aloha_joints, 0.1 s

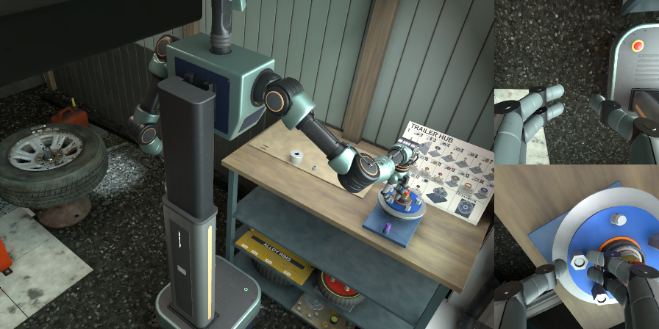R joints -4 61 85 59 -79 20, 414 -576 989, 8 -4 -100, 91 -41 8, 22, tips 0 -20 145, 12 19 146, -12 19 147. L joints -32 8 72 0 -41 89, 104 330 659, -2 12 -99, -8 -99 -12, 30, tips 0 24 145, 12 -23 147, -12 -23 147. Torso joints 886. Base. Camera -887 -794 2028, 64 45 -62, 61 -79 6
[-0.560, 0.145, 1.260, 0.004, -0.720, 1.561, 0.23, 0.000, 0.024, 0.145, 0.012, -0.023, 0.147, -0.012, -0.023, 0.147, -0.078, 1.058, 1.485, 1.033, -1.372, 0.354, 0.18, 0.000, -0.020, 0.145, 0.012, 0.019, 0.146, -0.012, 0.019, 0.147, 0.886, 0.000, 0.000, 0.000]

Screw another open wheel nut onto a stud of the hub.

[-0.560, 0.145, 1.260, 0.004, -0.721, 1.561, 0.24, 0.000, 0.024, 0.146, 0.012, -0.023, 0.147, -0.012, -0.023, 0.147, -0.076, 1.071, 1.453, 1.093, -1.356, -0.153, 0.18, 0.000, -0.020, 0.145, 0.012, 0.019, 0.146, -0.012, 0.019, 0.147, 0.886, 0.000, 0.000, 0.000]
